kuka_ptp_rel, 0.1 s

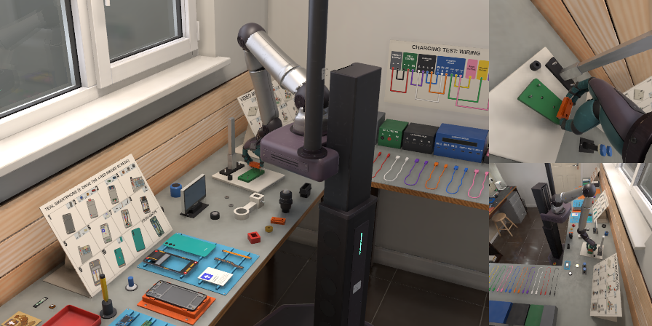R joints 10 66 -14 118 -14 -45 -9, 457 -162 66, 4 -30 -95, 99 10 1, 44, tips 15 16 124, 23 75 126, 6 75 126, -10 43 55, -22 42 51. Torso joints 810. Base. Camera -997 1437 1053, 63 -66 -42, -73 -68 -1

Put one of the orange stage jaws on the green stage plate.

PTP_REL {A1 -0.64, A2 0.52, A3 -0.25, A4 -0.20, A5 1.18, A6 -0.22, A7 -0.45}
GRIP(30.0)
